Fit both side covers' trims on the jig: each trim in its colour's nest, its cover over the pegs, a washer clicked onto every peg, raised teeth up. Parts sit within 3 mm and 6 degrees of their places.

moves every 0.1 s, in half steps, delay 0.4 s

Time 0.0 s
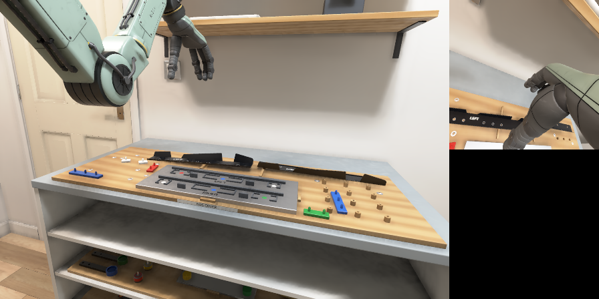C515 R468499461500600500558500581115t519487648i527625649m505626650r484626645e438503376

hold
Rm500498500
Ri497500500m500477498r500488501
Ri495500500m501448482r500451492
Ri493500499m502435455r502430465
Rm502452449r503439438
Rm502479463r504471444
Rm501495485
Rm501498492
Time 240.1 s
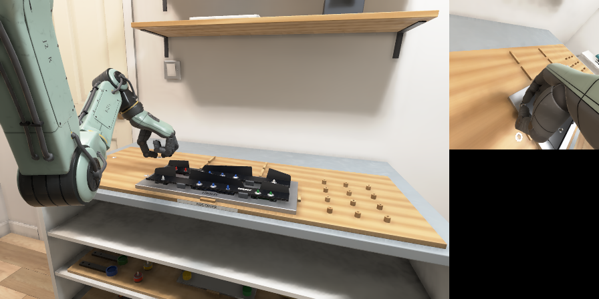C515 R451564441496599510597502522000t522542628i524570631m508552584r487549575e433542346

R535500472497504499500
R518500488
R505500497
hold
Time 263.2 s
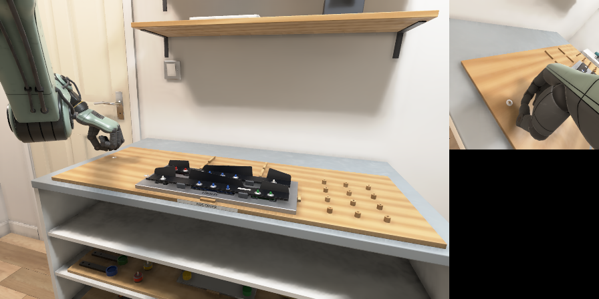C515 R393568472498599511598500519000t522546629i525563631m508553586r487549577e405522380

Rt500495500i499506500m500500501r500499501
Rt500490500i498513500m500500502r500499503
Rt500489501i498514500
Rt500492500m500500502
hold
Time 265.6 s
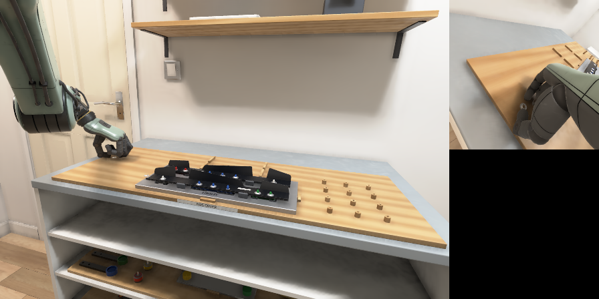C515 R396576479497599512598501518009t522536629i523577631m508553589r487548580e405519385

R499504498t500502500i500495500
Ri500495500
Rt500503500i500495500
Rt500504500i501495500
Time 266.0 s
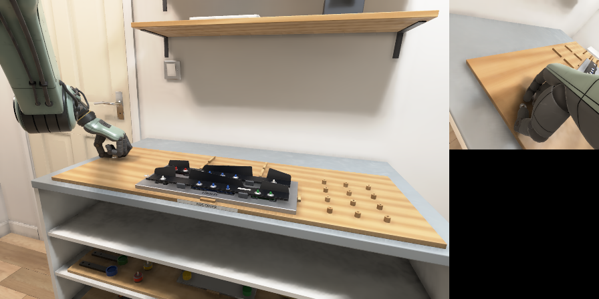C515 R396577479497599512598501518005t522539629i524573631m508553589r487548580e405519385

Rt500501499i500498499
R500504500499500498500m500500498r500500498
R500500500m500500497r500500497
R499492498m500500496
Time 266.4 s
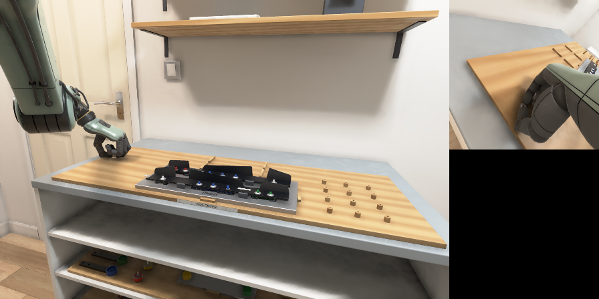C515 R396576479497599512598501518002t522540629i524569631m508553589r487548580e405519385

R499486498i500499499r500501497
R502482499
R502472499
R506462494
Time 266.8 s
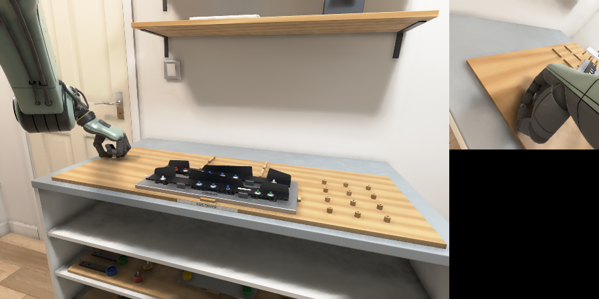C515 R396576479498599511598500518002t522540629i524569631m508553587r487548577e405519385

R530462479
R556470460498500501500
R572482445
R582492437
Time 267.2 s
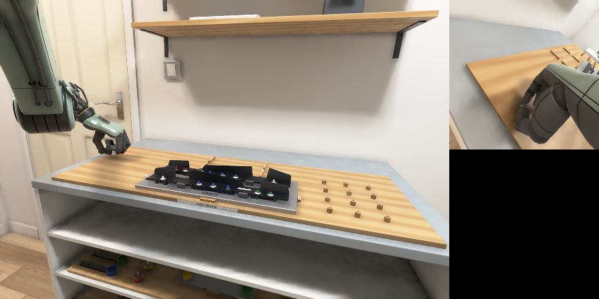C515 R396570478498599512598500518002t522540629i524569631m508553585r487549575e405519384

R586498437
R586500437498500501500
R585500435
R585498435497500499500
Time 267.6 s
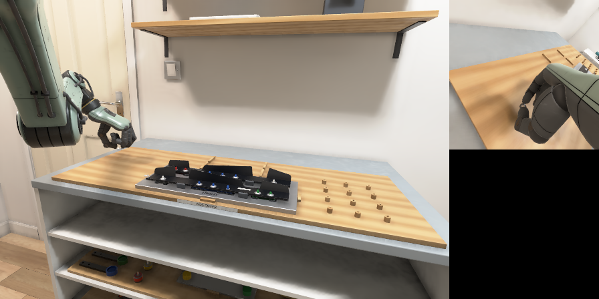C515 R408565469497599511598501518002t522540629i524569631m508553585r487549575e414529374

R586498437
R585500438
R585500438497500499500
R583498439
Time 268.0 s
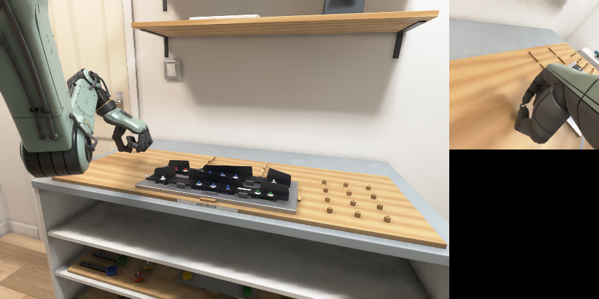C515 R427565455496599511598502518002t522540629i524569631m508553585r487549575e424538360

R578498442
R571498446497502499500
R553498460
R536500474
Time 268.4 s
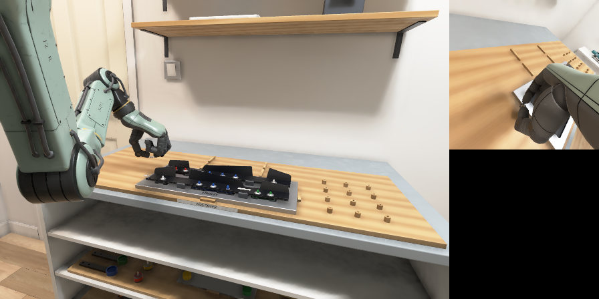C515 R446564441495599509598503519002t522540629i524569631m508553585r487549575e432542347

R517500489
R505500497
hold
hold
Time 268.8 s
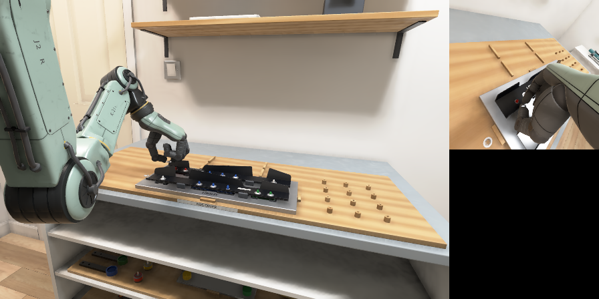C515 R460564430495600509598503518002t522540629i524569631m508553585r487549575e435544338

R501506511
R505514522
R506518528
R505520527
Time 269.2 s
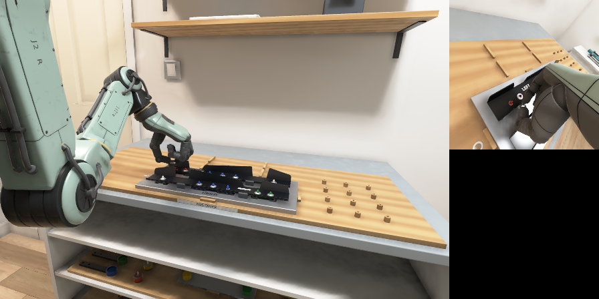C515 R461564430496600508598503518002t522540629i524569631m508553585r487549575e435544338

R504518516
R500514504
R499512498
R500512500
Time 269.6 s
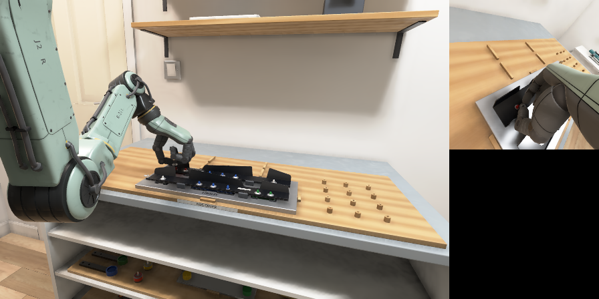C515 R462568436496600508598503518002t522540629i524569631m508553585r487549575e435543342

hold
R500502500
hold
hold
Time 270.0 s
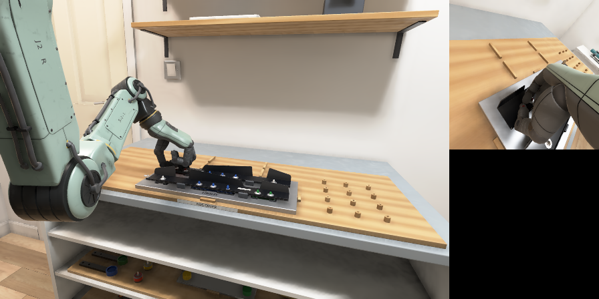C515 R462571436496600508598503518002t522540629i524569630m508553585r487549575e435543341

Ri500499500
Rt500500499i500499500
Rt500499500i500501500
hold
Rt500498501i500502500
Rt500496500i499506500m500500502r500500502
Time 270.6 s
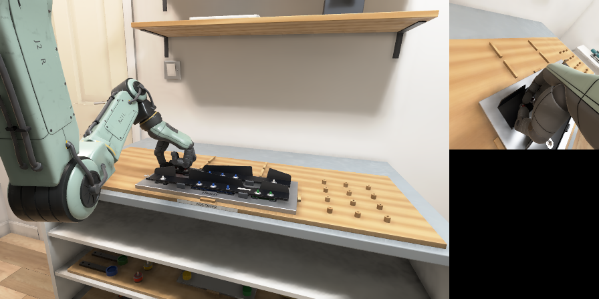C515 R462571436496600508598503518002t522540629i524569631m508553585r487549575e435543341

Rt500497500m500500503r500499503
Rt500499500r500499503
hold
Rr500500501
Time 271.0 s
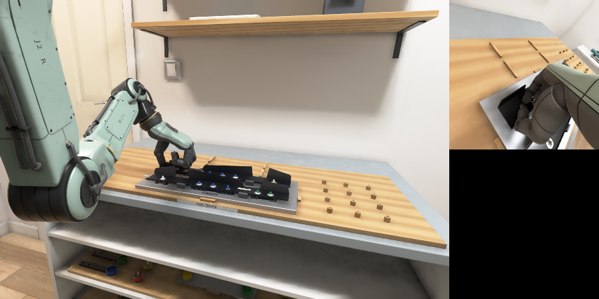C515 R462571436496600508598503518004t522538629i524570631m508553585r487549575e435543341

R500498500497500499500
R502494499491498500500
R502492499490498503500
Rm500500501
Rr500500501
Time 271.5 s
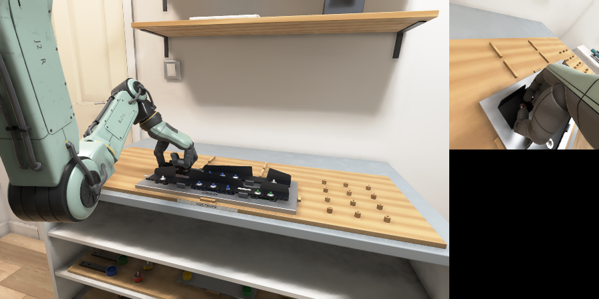C515 R462571436496600508598503518008t522537629i524575631m508553588r487548578e435543341

R500500500
hold
R498500501t500503500i500496500m499500501
R497498499t500505500i500495500
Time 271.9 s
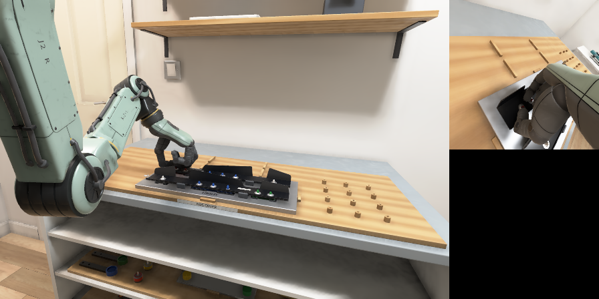C515 R462570435495600503598505518008t522537629i524575631m508553589r487548579e435543344

R497498499
R497500499i500496500
Rt500502500
R500502500t500503500
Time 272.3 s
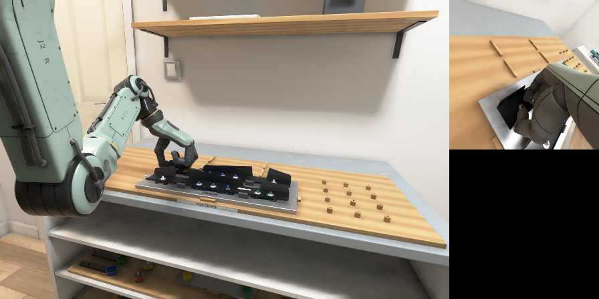C515 R462569435495600503598505518005t522539629i524573631m508553589r487548579e435543344

R500506500t500499499i500499499
R500512500t501502498i501496498m500500499r500500499
R500516500t500502500i500499500m501500500r500500501
R499520498t500503500i500498500r500500499
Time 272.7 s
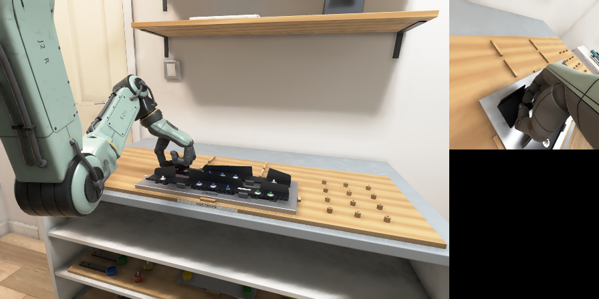C515 R462570435495600503598505518000t522543629i524569631m508552589r487548579e435543344

R497528499t501505499i501496499m500500497r500500497
R497534499497500499500t501507498i501494498m500500496
R499538498r500500496
R499540498m500500496r500500497
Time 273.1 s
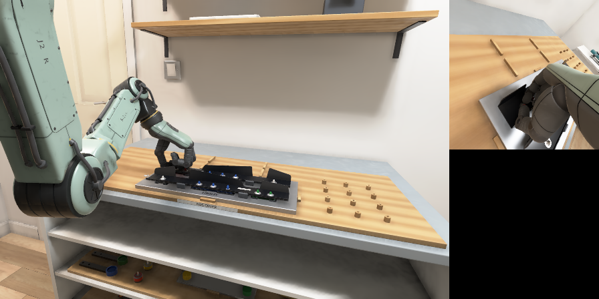C515 R462571435495600504598504518000t522543628i525568629m508552589r487548580e435543343

R500540500m500500496r500500497
Rm500500496r500500497
Rm500500496r500501497
hold
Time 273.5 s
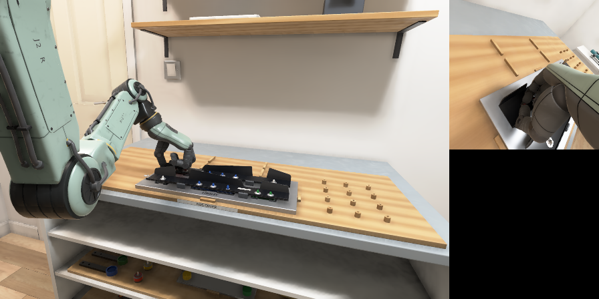C515 R462572435496600505598504518000t522544625i525567627m508552585r487548575e435543343

Rm500500496r500501497
R499532498t501505500i500497501m500500499r500500498
R499520498t501500502i499502503m500500504r500499503
R499510498t501495503i499507504m500499509r500499507
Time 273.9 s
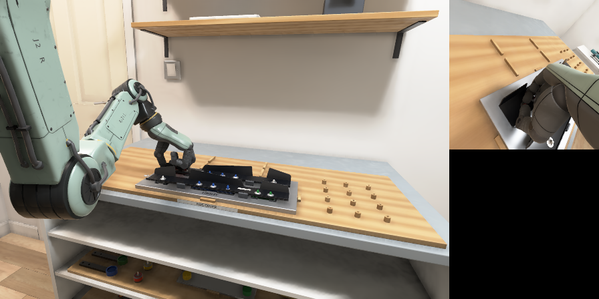C515 R462572436495600505598504518000t522544625i525567627m508553580r487549571e435543343

R499500498t500493503i498509504m500500507r500500508
R500490496t500492503i498511504r500500507
R503478489t500493502i498510503m500500503r500500504
R503478489t500495502i499504501m500500503
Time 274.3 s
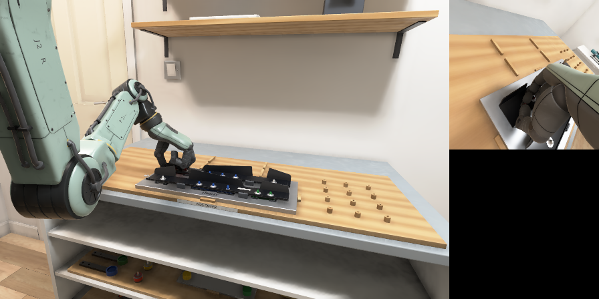C515 R462572435495600504598504518000t522544626i525567627m508552582r487548573e435543343

R502490495t500499501i500499500m500500503
Rt500502500
Rt500502499
hold
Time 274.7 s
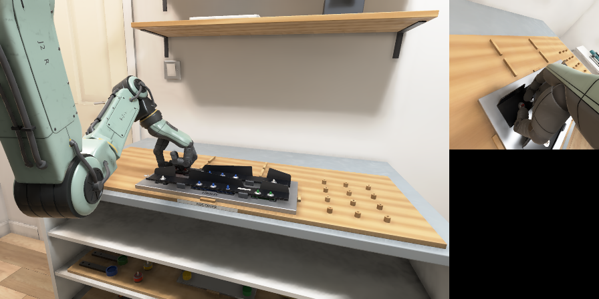C515 R462568434495600503598504518011t522535629i523578631m508552587r487548580e435543343

R500492500t500503500i501496500
R499476498500498500500t500503500i501495500
R495474498500488500500t500503500i501495500
R488488500502476499500t500502500i500495500
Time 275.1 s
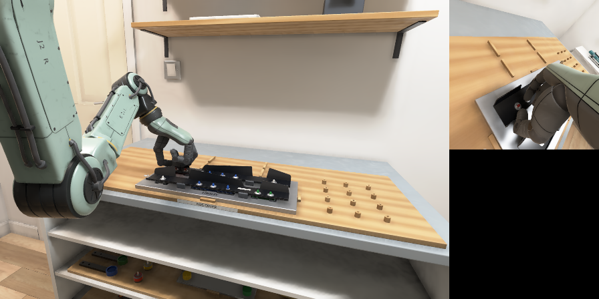C515 R462568434495600503598504518009t522536629i523577631m508552589r487549580e435543343

R486498499503468501500t500502500i500495500
R485500497503466501500t500502500i501495500
R485500497504464500500t500504500i501495500
R483502498504462500500t500504500i501495500
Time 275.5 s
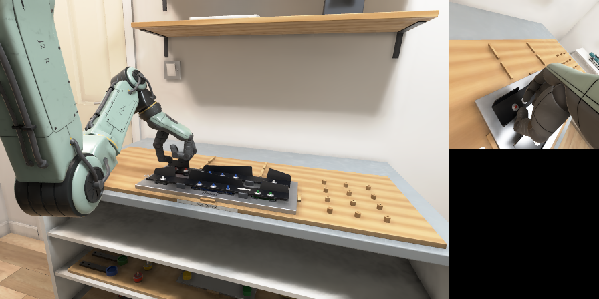C515 R461564434495600503596504527003t522539629i524571631m508552589r487549580e435543342

R484500500503464501500t500505500
R484500500503464501500t500505500
R483500498503464501500t500505500
R483500498503464501500t500505499
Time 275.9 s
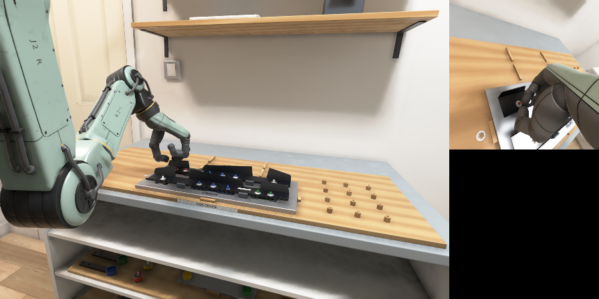C515 R457564433494600504585503553000t523543629i525565631m508552589r487549580e435544334

R485500497504462503500t500501499i500498499r500500499
R485502497504462503500m500500498r500500498
R484500500504464503500
R483502498504464503500m500500498r500500498
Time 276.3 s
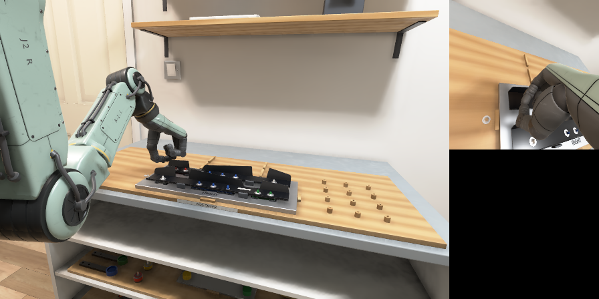C515 R454564433493600503569502572000t522547629i525563631m508552589r487549580e435545329

R480508497503466501500m500500498
R478516498503468501500r500500499
R478522498502472504500
R481522499502480504500r500500499
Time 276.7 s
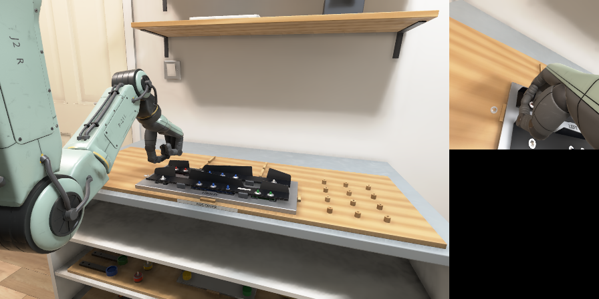C515 R450564433491600503546501589000t522547629i525563631m508552588r487549578e435545325

R487516498501488502500
R495506498
hold
hold
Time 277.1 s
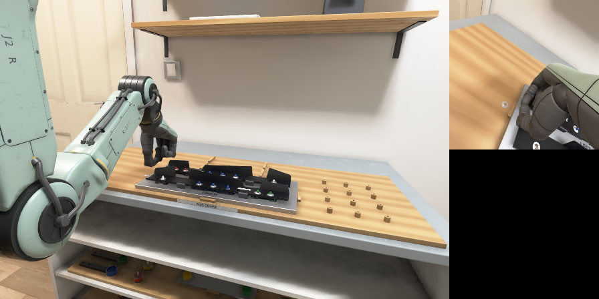C515 R445567432489599503524500597000t522546629i525563631m508552586r487549577e435545322

R500500500
Rt500500499i500500499
Rt500495500i499506500m499500502r500500502
Rt500490502i498513500m499500503r500500503
Rt500489501i498514500r500500503
Rt500492500m500500502
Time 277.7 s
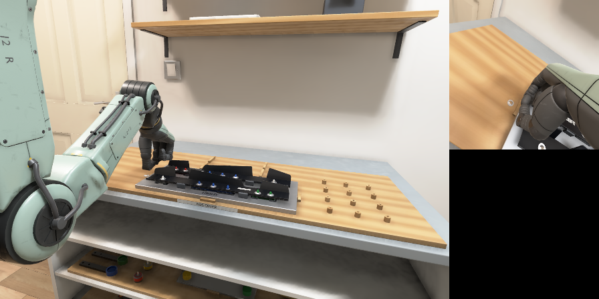C515 R444569432489599502521500598000t522546629i525563631m508552586r487549576e434545322

hold
Rt500499499
hold
hold
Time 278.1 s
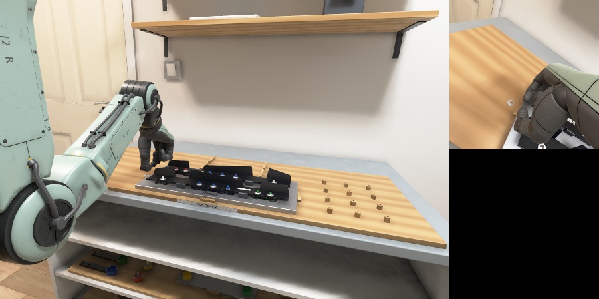C515 R444569432489599502521500598010t522536630i523577631m508552589r487549579e434545322

hold
R494506506
R484516513
R477524517
R477530517
R484530513
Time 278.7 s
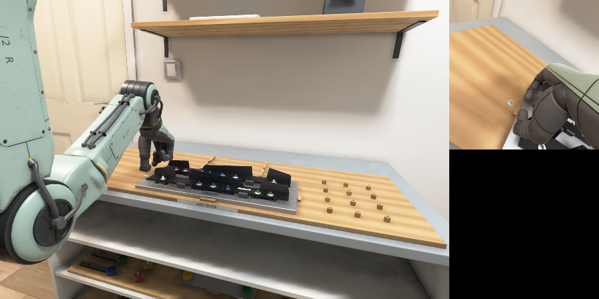C515 R443570433489599502521500598011t522535629i523578631m508552589r487549579e435545322

R493526504500500500500
R497518499
hold
Rr500500501
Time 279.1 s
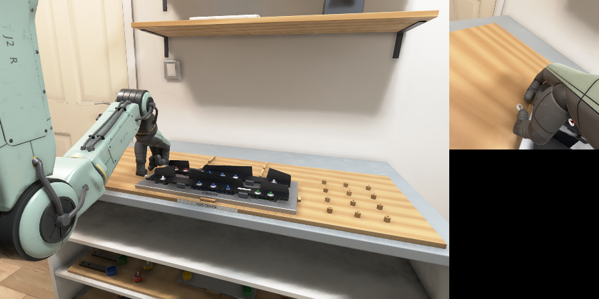C515 R439575436489599502521500598011t522535629i523578631m508552589r487549579e435545323

hold
hold
R502506499496500502500t500503500i500497500
Rt500505500i500495500
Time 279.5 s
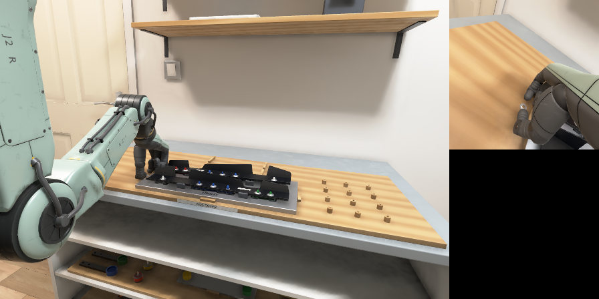C515 R439577436490599503521499598011t522535628i523578630m508552589r487548579e435545322

R500504500
Ri500495500
Ri500495500
R501506497i501495500
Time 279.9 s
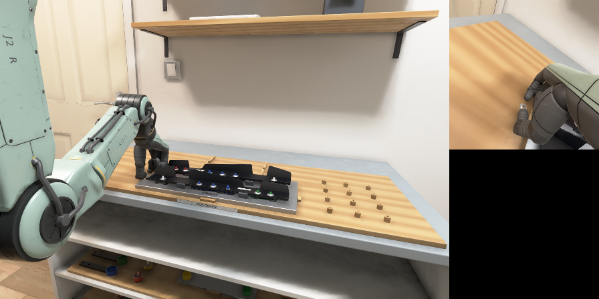C515 R439576436490599502521500598008t522537628i524576631m508552589r487548579e435545323

Rt500501500i501495500
Rt500503500i501495500
Rt500504501i500499500
Rt501500500i500499499
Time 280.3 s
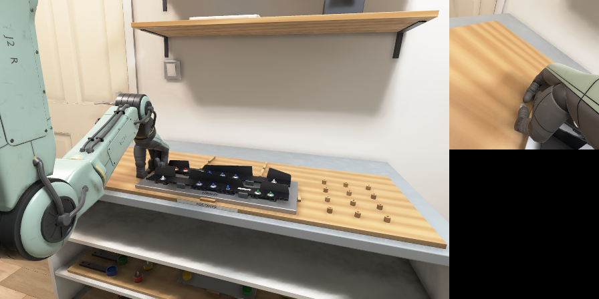C515 R439576436490599502521500598002t522540628i524570631m508552589r487548580e435545323

Rt500501499i500498498m500500498r500500498
R500506500m500500497r500500497
R500500500m500500497r500500497
R501494497m500500497r500500497
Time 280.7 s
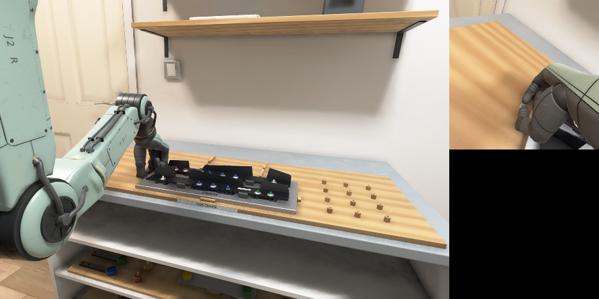C515 R439576436489599502521500598001t522541629i525569631m508552589r487548580e435545323

R501488497
R500482500i500499500m500500498
R500472500
R502462499t500503501i500499501m500500505r500500504
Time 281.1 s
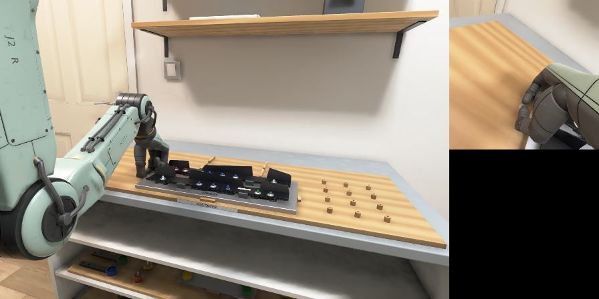C515 R439576436489599501521501598000t522541628i525567630m508552586r487549576e435545323

R512446493500506500500t500505501i500497501
R525438484500514500500
R544458472500524500500t500505500i500497500
R557484462497532499500t500505500
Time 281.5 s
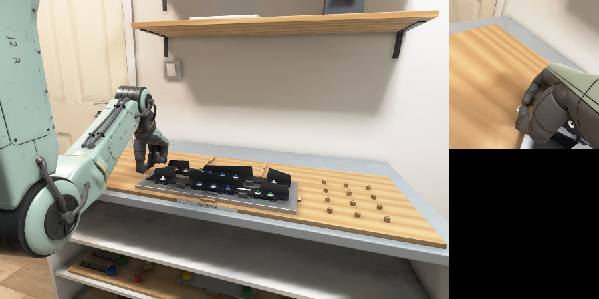C515 R439570436489599502521501598000t522542628i525566630m508552585r487548576e435545325

R540498473497522499500t500500499
R515502490t500501499i500497499m500500498r500500499
R502502499499502498500m500500497r500500497
Rm500500497
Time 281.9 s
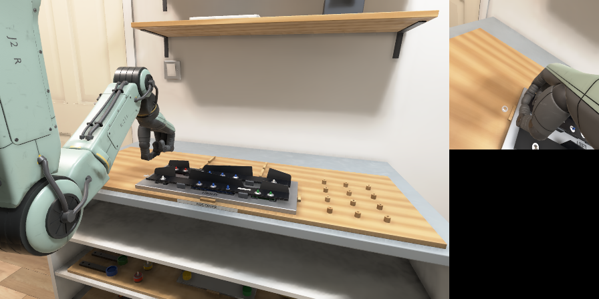C515 R449561429489599503539501592000t522548629i525564631m508552590r487549579e435545324

Rm500500497r500500497
Ri500498499
R500488500500498500500
R500472500500496500500i500499499
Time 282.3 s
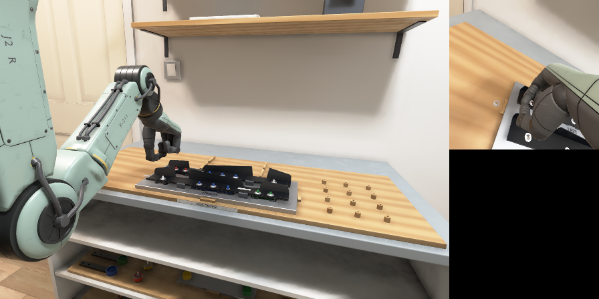C515 R450561429490599503541501591000t522547629i525562631m508552587r487549577e435545323

R500474500500486500500
R499488503502476499500
R489518506503474501500
R477552512501480502500
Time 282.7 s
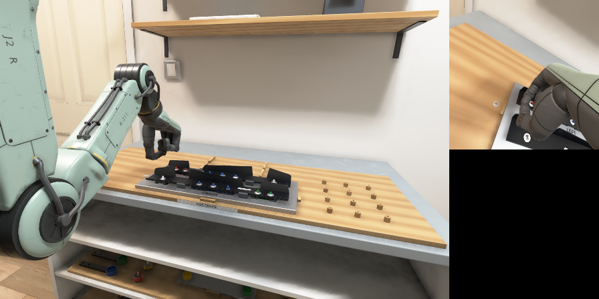C515 R450558429490599503540501592000t522547629i525562631m508552585r487549575e435545325

R474560514500488500500r500500501
R479548511m500500501
R488528507
R494510501
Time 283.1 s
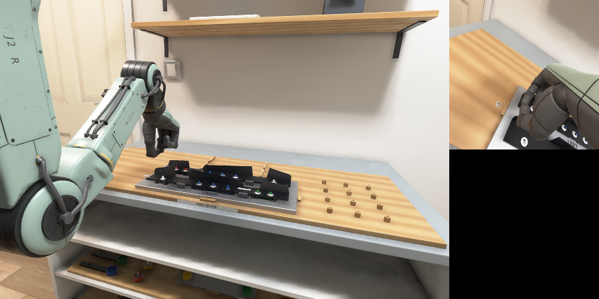C515 R447562430489599502523500597000t522547629i525563631m508552585r487549575e435545324

R499502498501500502500
hold
hold
Rt501500500i500501500
